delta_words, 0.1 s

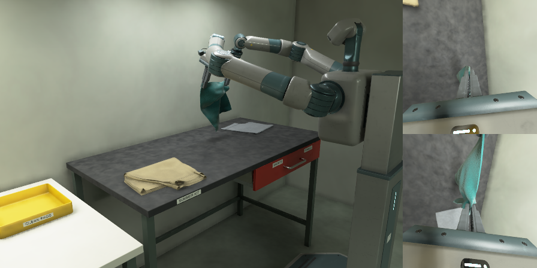R 147 221 1947, -28 92 28, -65 -40 65, 6. L 10 221 1814, -28 92 28, -65 -39 65, 3. Base. Camera 1432, 0 27 96, 100 2 0

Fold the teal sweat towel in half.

R left 9 down 48 away 8 tipaway 1 tipleft 1 open 1 L left 10 down 48 away 8 tipaway 1 tipleft 1 close 3 B500500500
